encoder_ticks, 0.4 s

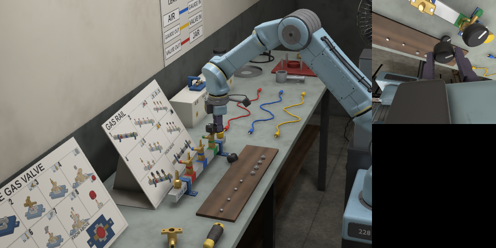R joints 100 39 -4 89 -13 61 -67, -60 -553 153, 0 0 -100, -81 -58 0, 36. Torso joints 530. Base. Camera 1588 69 925, -84 -38 -39, -39 92 -5
3181,2492,2002,3056,1894,2745,1288,36,530,0,0,2048

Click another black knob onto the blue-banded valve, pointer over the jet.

3192,2525,2100,2985,1807,2790,989,0,530,0,0,2048
